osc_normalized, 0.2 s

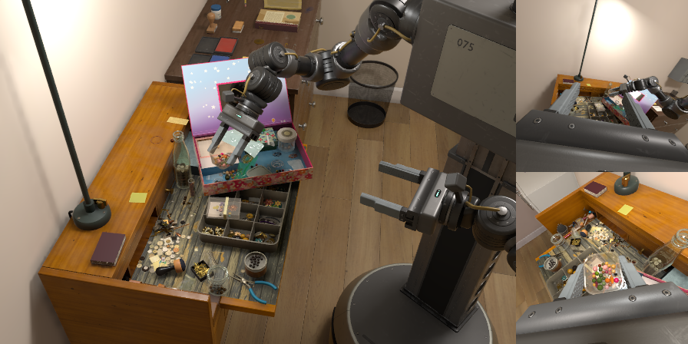R 418 -481 940, 76 6 -64, 9 -100 1, 59. L 434 -20 1177, 27 -96 -6, -96 -28 8, 77. Camera 1059 330 1848, -50 -53 -69, -73 69 0

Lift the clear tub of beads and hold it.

[0.073, 0.226, 0.021, -0.002, 0.002, 0.113, 0.01, 0.003, -0.173, -0.211, 0.008, -0.027, 0.046, -0.40]
